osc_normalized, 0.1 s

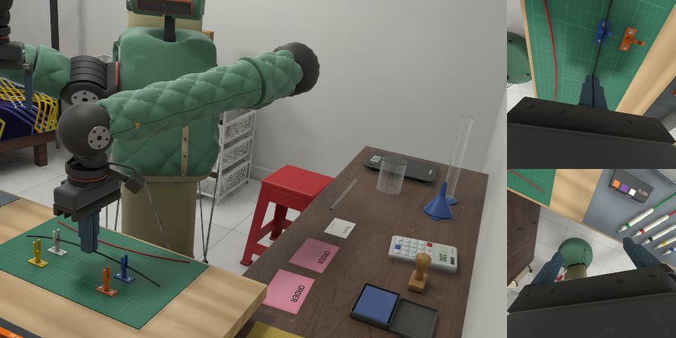R 572 -389 1069, 0 0 -100, 0 -100 0, 110. L 862 -198 904, 0 0 -100, 78 -62 0, 1. Camera 1699 -147 1394, -90 24 -37, 22 97 10

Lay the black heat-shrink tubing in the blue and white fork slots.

[0.000, 0.000, 0.000, 0.000, 0.000, 0.000, -1.00, 0.002, 0.001, 0.001, 0.002, 0.001, -0.015, 0.46]
